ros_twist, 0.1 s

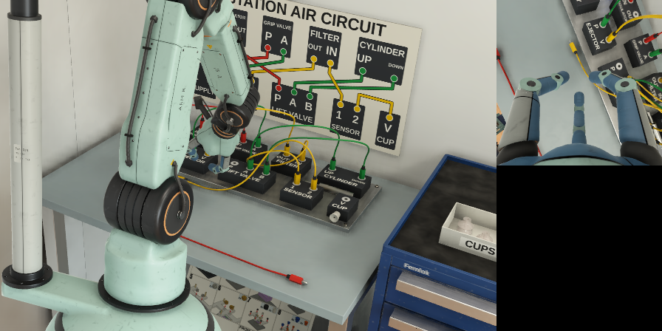R 389 46 126, 45 41 -79, 52 -84 -15, 36, tips 0 -26 147, 22 13 147, -22 13 147. Base. Camera -994 -445 934, 84 24 -49, 30 -95 6

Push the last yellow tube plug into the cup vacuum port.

twist: {linear: {x: 0.008, y: 0.156, z: -0.039}, angular: {x: 0.56, y: 0.53, z: -0.93}}
gripper: {position: 0.036}
thumb: {thumb_x: 0.000, thumb_y: 0.000, thumb_z: 0.000}
index: {index_x: 0.000, index_y: 0.000, index_z: 0.000}
middle: {middle_x: 0.000, middle_y: 0.000, middle_z: 0.000}
cmd_vel: {linear: {x: 0.000, y: 0.000}, angular: {z: 0.00}}
